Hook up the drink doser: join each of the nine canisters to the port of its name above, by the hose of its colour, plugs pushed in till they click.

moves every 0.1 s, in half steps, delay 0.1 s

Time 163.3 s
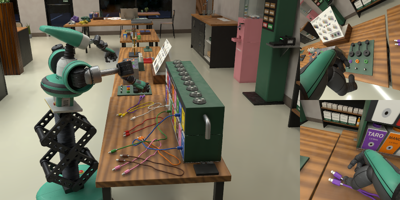C521 R483704828508588546599497489015t515526624i515568625m507543574r490540566l479539560e461630730 L421654868500600500421500438012t518472606i517433607m506457575r490460567l478461559e319627863

R469548531500496500500
R474554525
R484550516501498498500
R493540505
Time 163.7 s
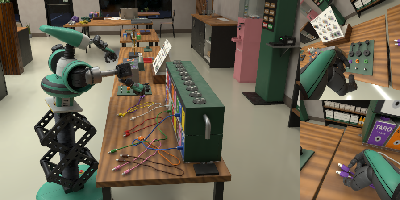C521 R478713833507588546600497491016t515525624i516569625m507543574r490540566l479539560e457637736 L420654868500600500421500438012t518472606i517433607m506457575r490460567l478461559e319627863

R496536499
R501540498t500504500i498503502
Rt499505500i499498501
R501518498i500496500
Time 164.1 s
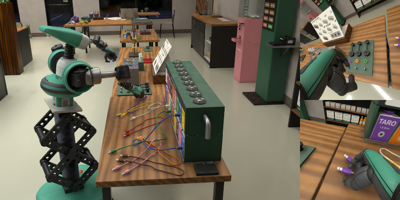C521 R477717833508588547600496491014t518527624i515568626m507543574r490540566l479539560e456639737 L420654868500600500421500438012t518472606i517433607m506457575r490460567l478461559e319627863

R503516500t497503500i501493499
Rt496503500i500493499
hold
Ri500496500
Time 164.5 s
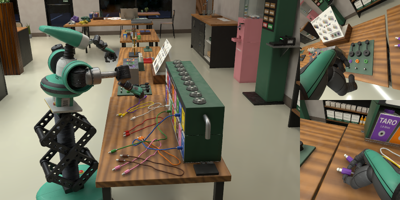C521 R477717833507588547600496491007t519531624i515562625m507543574r490540566l479539560e457639737 L420654868500600500421500438012t518472606i517433607m506457575r490460567l478461559e319627863

Rt496503500i500501500
Rt497504499i501495499
Rt498515495i503484494m500500498r500500498l500501498
Rt499525490i505474489m500500497r500500497l501500497
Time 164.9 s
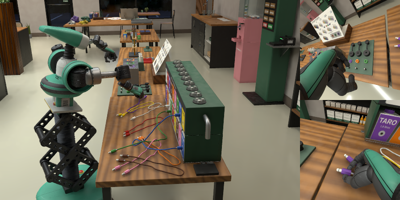C521 R477717833507588548600497491006t519531624i516560625m507543574r490540566l479539560e457639737 L420654868500600500421500438012t518472606i517433607m506457575r490460567l478461559e319627863

Rt500528488i505473487m500500497
Rt499528488m500500497r500500497l501501497
Rm500500497r500500497l501500497
Rm500500497
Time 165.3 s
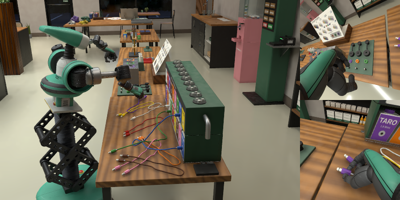C521 R477717833508588547600496491003t520533623i516558624m507543570r490540562l479539556e456639737 L420654868500600500421500438012t518472606i517433607m506457575r490460567l478461559e319627863

Rm500500497r500500497l500500498
hold
Rm500500497r500501497l500500498
hold
Rm500500497l500501498
Rr499501498
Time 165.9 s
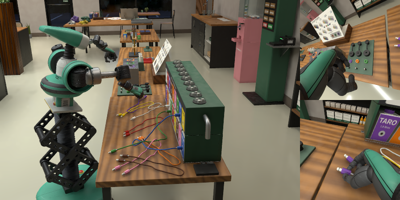C521 R477717833508588547600496491003t520533623i516558624m507544564r490541557l479540552e456639737 L420654868500600500421500438012t518472606i517433607m506457575r490460567l478461559e319627863

hold
Rm500501498r499501499l500501499
hold
R503502497497502503500
R501480493498506506500
R497458482501518511500
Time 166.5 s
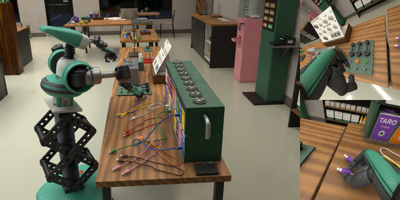C521 R477716832507588546599498489003t519533623i516558625m507545563r490542556l478541551e457638736 L420654868500600500421500438012t518472606i517433607m506457575r490460567l478461559e319627863

R491442467504534517500t499524490i505476489r500501499l500501500
R490446453506544524500t498516495i503484494
R495456446508550528500t498517494i503483493
R503468446511552527500t499520492i504480491r500501500
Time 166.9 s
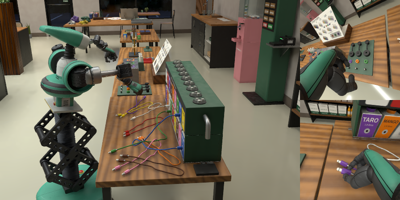C521 R476706824507587548592513463004t518533624i516559625m507545563r490543556l478542551e460634731 L420654868500600500421500438012t518472606i517433607m506457575r490460567l478461559e319627863

R512482448514552527500t500524491i504477490
R522490451515552526500t501527489i505474488
R531496456518552525500t501525490i502476489
R538498461521550522500t501516494i501483493e512508466
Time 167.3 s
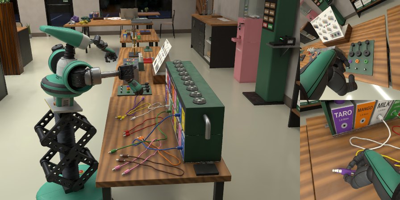C521 R480703815511583555569533436004t517533624i516559625m507545562r490543556l478542551e463635724 L421654868500600500421500438012t518472606i517433607m506457575r490460567l478461559e319627863

R545502465523550519500t501511497i502489496m500501500e512508466
R552500468524552518500
R557502469524552515500
R562500476525550513500
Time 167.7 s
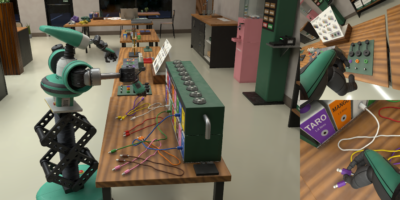C521 R490703809523575562538551423005t517532624i516559625m507545562r490543556l478542551e465637718 L421654868500600500421500438012t518472606i517433607m506457575r490460567l478461559e319627863

R568502478528550510500
R572502485528548507500
R577506489525544505500
R573512496519534503500
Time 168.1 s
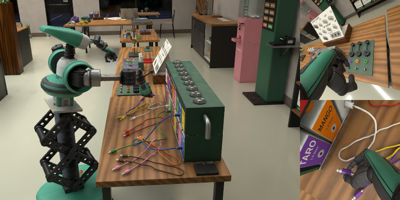C521 R507704805542565564506568427005t517532624i516559625m507545562r490543556l478542551e466640715 L420654868500600500421500438012t518472606i517433607m506457575r490460567l478461559e319627863

R564522501t502513496
R546518504t502516495i502486495
R523512501t503519493i503483493
Rt503517494i503484494
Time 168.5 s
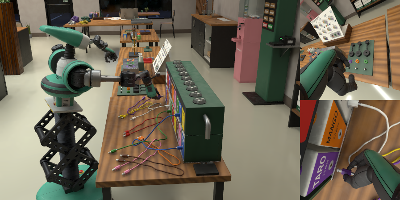C521 R515707805545563564503570428005t518533624i516559625m507545562r490543556l478542551e465643717 L421654868500600500421500438012t518472606i517433607m506457575r490460567l478461559e319627863

Rt502512496i502489496
R500498500
Ri501488496
R511496496
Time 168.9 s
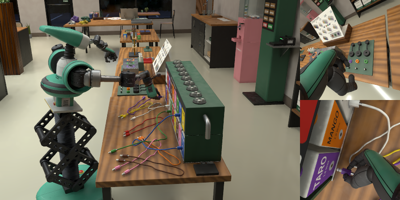C521 R516707805545563564503570428005t519533624i516560625m507546562r490543556l478542551e465643718 L421654868500600500421500438012t518472606i517433607m506457575r490460567l478461559e319627863

R519494490
R523494491
R518498497
R516498500
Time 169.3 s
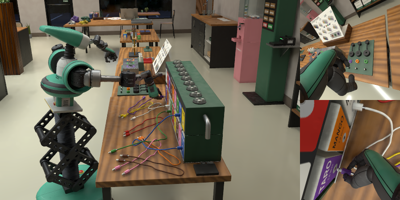C521 R519706804545563564503570429005t519533624i516560625m507546562r490543556l478542551e465643717 L421654868500600500421500438012t518472606i517433607m506457575r490460567l478461559e319627863

R513500500
hold
hold
hold
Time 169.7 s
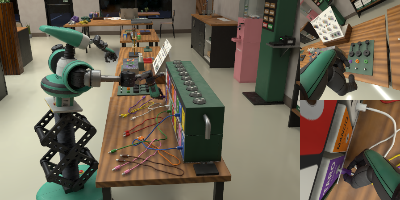C521 R521706804545563564504570429005t518533624i516560625m507546562r490543556l478542551e465643718 L420654868500600500421500438012t518472606i517433607m506457575r490460567l478461559e319627863

R506498502500506503500
R510496503501510508500t502513496i502486495
R512494505500510510500t503514495i503484494
R513496503501510508500t504518493i504480492
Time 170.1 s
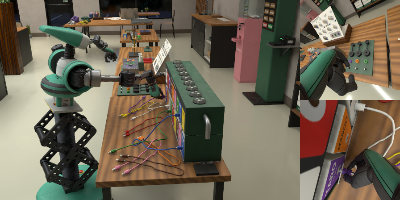C521 R522706805545565562497570428004t517534624i516560625m507546562r490543556l478542551e464643721 L420654868500600500421500438012t518472606i517433607m506457575r490460567l478461559e319627863

R517496501499510507500t504521492i504477490
R518496500499508507500t505523490i505474488
R518496500501506506500t506526489i503470485
R512496502t507529487i501467482
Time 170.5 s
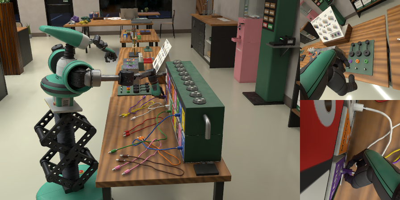C521 R524705805544567559490569429003t515535623i517560625m507546562r490543556l478542551e462643725 L420654868500600500421500438012t518472606i517433607m506457575r490460567l478461559e319627863

R508498499t509529486i506468483
Ri507469484
Rt510529486
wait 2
R503500500t506515495i503483494
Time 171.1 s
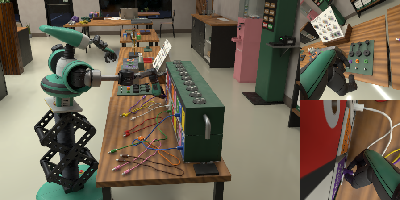C521 R524705805544567559490569429003t515535623i516560625m507546562r490543556l478542551e462643725 L420654868500600500421500438012t518472606i517433607m506457575r490460567l478461559e319627863

R499500502t499500500i500499500
R499500502501502496500t500499500i500501500
R499502502500504490500t500499500i500501500
R494502501500506487500t501498499i500501499
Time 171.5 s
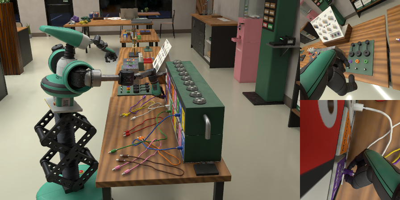C521 R524705805549565558491570429006t514533623i515563626m507546562r490543556l478542551e463643724 L421654868500600500421500438012t518472606i517433607m506457575r490460567l478461559e319627863

R487502500500506487500t501498500i500501500
R473504498
R463504498i500501500
R471504497
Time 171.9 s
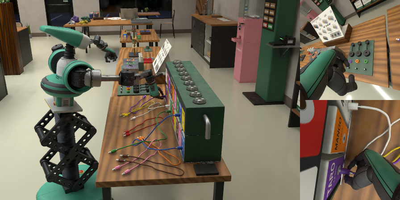C521 R519706805553563557493570429009t515531623i515564625m507546562r490543556l478542551e464643721 L421654868500600500421500438012t518472606i517433607m506457575r490460567l478461559e319627863

Rt500499501m500500502r500500503l500500502
Rm500497505r500498506l501498505
Rt500500501i500498500m499498512r500497510l501497508
Rt500504500i500496500m499499510
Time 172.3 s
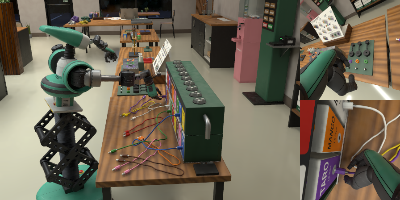C521 R518706805553563557493570429008t515530624i516564625m506543570r490541563l479540557e464643721 L421654868500600500421500438012t518472606i517433607m506457575r490460567l478461559e319627863

hold
Rt500505500i500496500
Ri500496500
Rt500503500i500496500
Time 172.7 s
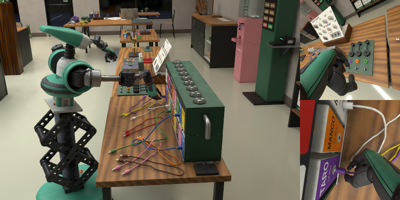C521 R518706805553563557493570429002t515535624i516559625m506544574r490540566l479539559e464643721 L421654868500600500421500438012t518472606i517433607m506457575r490460567l478461559e319627863

Rt500504500i500495500
Rt500504500i501495500
Rt501503499i501496499
Rt502515495i503485494m500500498r500500498l500500498
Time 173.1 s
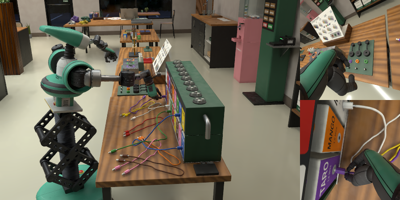C521 R518706805553563557493570429000t515537625i516557626m506544574r490540566l479539559e464643721 L420654868500600500421500438012t518472606i517433607m506457575r490460567l478461559e319627863

Rt503524490i505475489m500500497r500500497
Rt503527489i505473488l501500497
Rm500500497r500500497
Rm500500497r500500497l501501498
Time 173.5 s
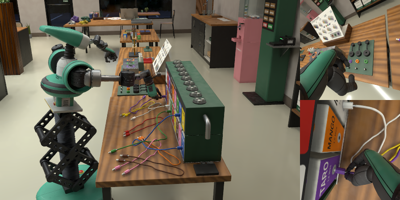C521 R518706805553563557493570429000t515538624i516555626m506544571r490540563l479539556e464643721 L420654868500600500421500438012t518472606i517433607m506457575r490460567l478461559e319627863

Ri505474487m500500497l501501498
Rm500500497r500500497l500501498
R503500500
Rm500500497r500501497l500500498
R506498499
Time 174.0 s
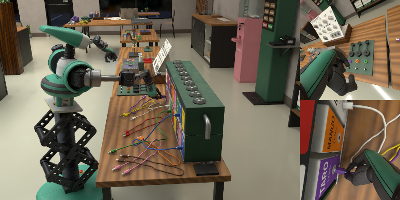C521 R518706805552563557493570429000t515538624i516555626m506544567r490540560l479540554e464643721 L420654868500600500421500438012t518472606i517433607m506457575r490460567l478461559e319627863

R510496500m500500497r500501498l500501498
R513494500
R518492500m500501498r500501498
R526492500
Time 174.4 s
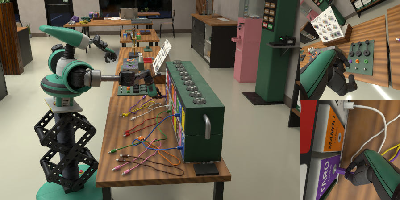C521 R518705805552563557493570429000t515538624i516556626m506544564r490541557l478541552e464643721 L420654868500600500421500438012t518472606i517433607m506457575r490460567l478461559e319627863

R528494500
R530496501m500500499r499501499l500501499
R531498500
R533500498
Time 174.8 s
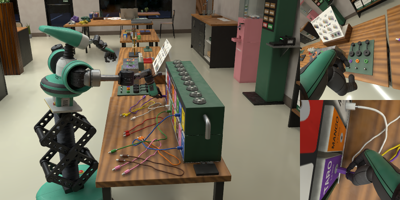C521 R520705805551564557492570429000t512540624i516558626m506545563r490542556l478542551e463643723 L420654868500600500421500438012t518472606i517433607m506457575r490460567l478461559e319627863

R532500496
R531498494
R525496495
R524492496
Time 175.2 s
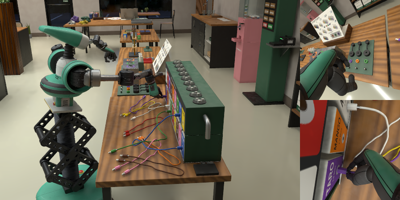C521 R521705805551564557492570429000t512541624i516558626m506545563r489543556l478542551e463643723 L420654868500600500421500438012t518472606i517433607m506457575r490460567l478461559e319627863

R524492499
R524492502
R524494499
R524496499
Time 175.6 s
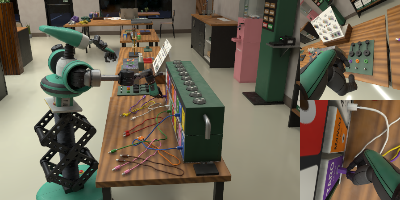C521 R521705805551564557492570429000t511542623i515559627m506545563r489543556l478542551e463643723 L420654868500600500421500438012t518472606i517433607m506457575r490460567l478461559e319627863

hold
hold
R510498498500500497500
R497498500501500498500t505514494i504479491m500500502r500499502l501499502
R494498501t504498499i501495497m500498504r500498506l500499503
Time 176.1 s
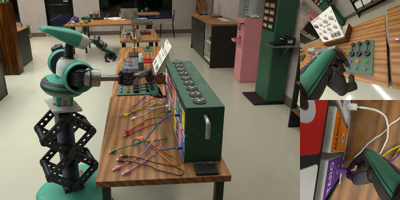C521 R521705805551564557492570429000t512541623i516558626m506545563r489543556l478542551e463642722 L420654868500600500421500438012t518472606i517433607m506457575r490460567l478461559e319627863

R497496497t503487501i499507499m500499507r501497507l501497507
R496488492500500500500t502486501i498509499r500499507l500499504
R494480485t502486501i499510500r500500505
R491476477t500494500i499505500m500500502l500500502
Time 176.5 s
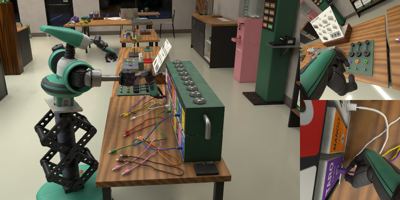C521 R520703804551564557492570429012t515528624i515566625m506544570r490540564l478540557e464641720 L421654868500600500421500438012t518472606i517433607m506457575r490460567l478461559e319627863

R488474474t500499500i500501500m500500502r500500502
R480466481m500500502
R468460492m500500502l501500501
R454454499i500499500m500500502
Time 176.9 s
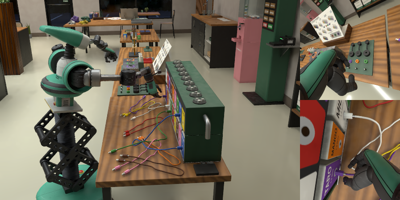C521 R516697800551564558492570429014t515526624i515568625m506544572r490540566l478540558e466638714 L421654868500600500421500438012t518472606i517433607m506457575r490460567l478461559e319627863

R443450497m500500502
R434452495l500499501
R431458495m500500501
R434470498
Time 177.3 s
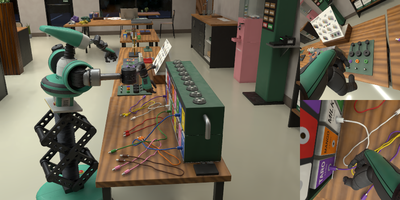C521 R505688799551564557492570429014t515527624i515567625m506544574r490540566l479539559e467634710 L420654868500600500421500438012t518472606i517433607m506457575r490460567l478461559e319627863

R446482497
R468492497
hold
R499500502
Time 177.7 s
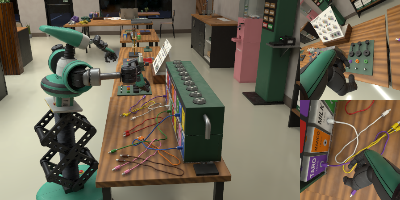C521 R496685799551564557492570429014t515527624i515567625m506543574r490540566l478539560e468633709 L420654868500600500421500438012t518472606i517433607m506457575r490460567l478461559e319627863

hold
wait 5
Lt500501501i500499502
R497498500 Lt500507509i498491511
Lt501517516i497477517
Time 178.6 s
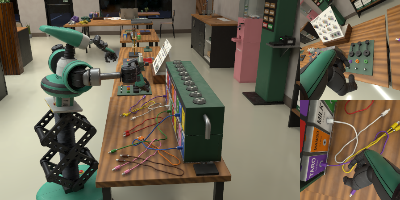C521 R496685799551564557492570429014t515527624i515567625m506543574r490540566l478539560e468633709 L421654868500600500421500438015t518474608i517431611m506457575r490460567l478461559e319627863

Lt499531516i498469514
Lt498531509i500474506
hold
Lt498510499i500494499
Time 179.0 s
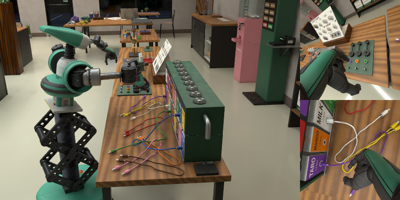C521 R495685799551564557492570429014t515527624i515567625m506543574r490540566l478539560e468633709 L421654868500600500421500438062t516505625i515399625m506457575r490460567l478461559e319627863

Lt499504499i500497499
hold
R498496496500498500500
R487484484495486503500
R480472468489470507500 Lt500501500
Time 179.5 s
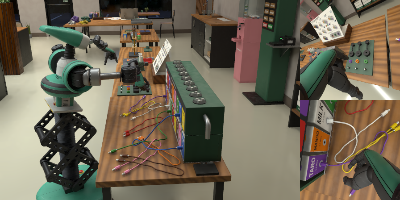C521 R494684798549565558494569428014t515527624i515567625m506543574r490540566l478539560e468632708 L421654868500600500421500438070t515512623i515397625m506457575r490460567l478461559e319627863

R484462448482454509500 Li500497499
R492458431478442508500
R502458419474434507500e498466421
R506460414472430505500e494470420
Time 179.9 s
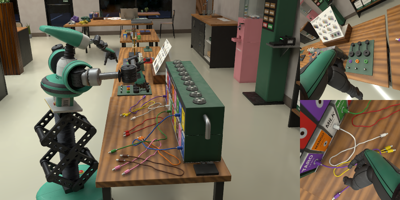C521 R491676786522575562519559421014t515527624i515567625m506543574r490540566l478539560e468627694 L421654868500600500421500438072t515512623i515395624m506457575r490460567l478461559e319627863

R512462411471430504500
R513464412470432501500
R516462412470432496500
R516464412470430493500
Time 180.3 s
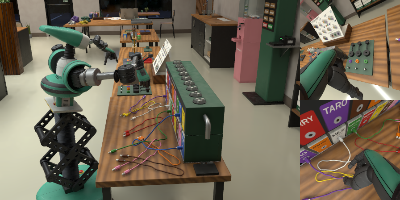C521 R492669767494587550556544430014t515527624i515567625m506543574r490540566l478539560e466623679 L421654868500600500421500438072t515512623i515394624m506457575r490460567l478461559e319627863

R514466411471430491500
R516466412473430488500
R516466412474432484500
R515468413476432482500
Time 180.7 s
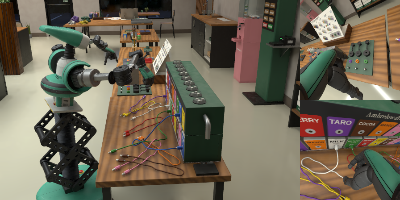C521 R495662746483596524589525463014t515527624i515567625m506543574r490540566l478539560e460622664 L421654868500600500421500438072t515512623i515394624m506457575r490460567l478461559e319627863

R515470416478430479500
R514472418481430479500
R513474422484432476500
R511476431486436476500
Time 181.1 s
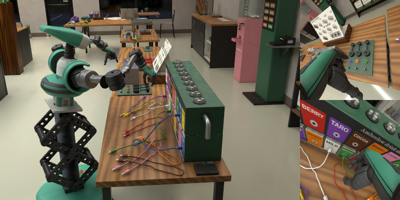C521 R498657731489599507599511501014t515527624i515567625m506543574r490540566l478539560e450625649 L421654868500600500421500438072t515512623i515394624m506457575r490460567l478461559e319627863

R508482447489444478500
R505488463493458484500
R503494481496476492500
hold
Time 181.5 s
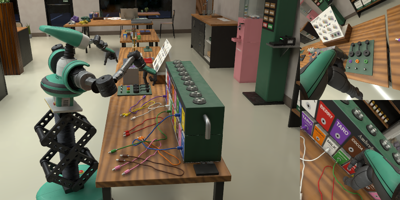C521 R500654723500600500595500531014t515527624i515567625m506543574r490540566l478539560e442629640 L420654868500600500421500438072t515512623i515394624m506457575r490460567l478461559e319627863

hold
R500500500500500500500
R500500500
hold
B500497497
B498490489
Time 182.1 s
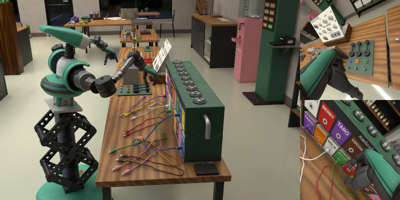C521 R500654723500600500595500532014t515527624i515567625m506543574r490540566l478539560e441629640 L421654868500600500421500438072t515512623i515394624m506457575r490460567l478461559e319627863

B496480478
B494471467
B493462458
B491455450
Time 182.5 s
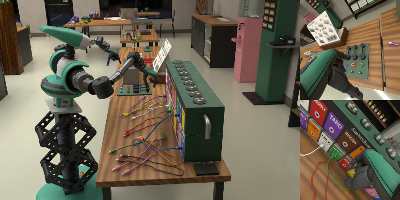C521 R501654705500600499597500525014t515527624i515567625m506543574r490540566l478539560e436629623 L432655856500600500417500444072t515512623i515394624m506457575r490460567l478461559e333627855

B489449444
B488446439
B487445438
B487446439
